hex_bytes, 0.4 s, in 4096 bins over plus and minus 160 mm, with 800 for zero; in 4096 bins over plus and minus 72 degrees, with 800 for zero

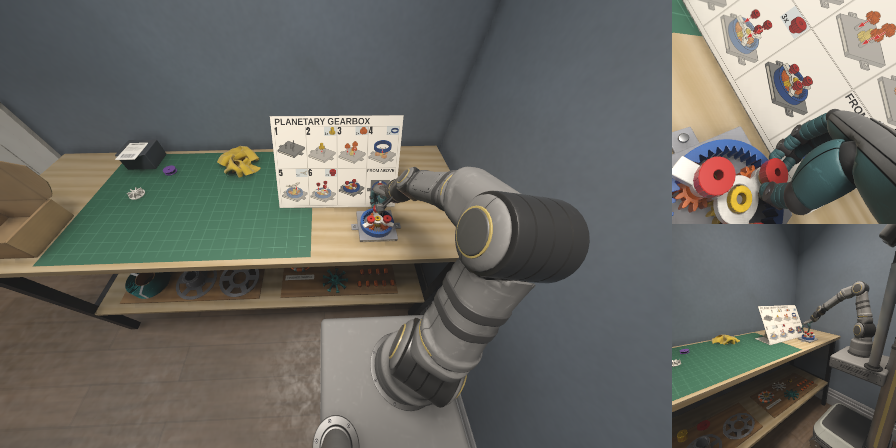R 136 551 492, 0 100 -1, -35 1 94, 18, tips 12 23 104, 20 55 106, 5 54 105. Base. Camera 615, 0 79 61, 100 0 0

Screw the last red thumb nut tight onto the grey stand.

80180080E80380CA8FF47800800800800800800800800800800800800
